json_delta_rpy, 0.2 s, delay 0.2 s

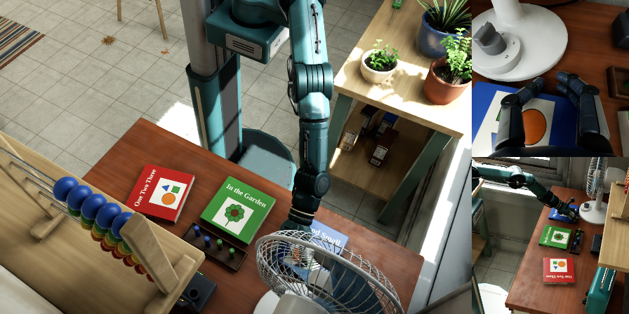R 442 -525 22, 13 -81 -57, -97 -21 8, 16, tips 0 -16 122, 10 15 123, -10 15 123. Camera 511 -812 927, -31 47 -83, 85 52 -3

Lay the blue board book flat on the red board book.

{"arm": {"position": {"x": 7.6, "y": 28.5, "z": 0.3}, "grip": 0.16, "thumb": {"thumb_x": 0.0, "thumb_y": 0.1, "thumb_z": 1.0}}}
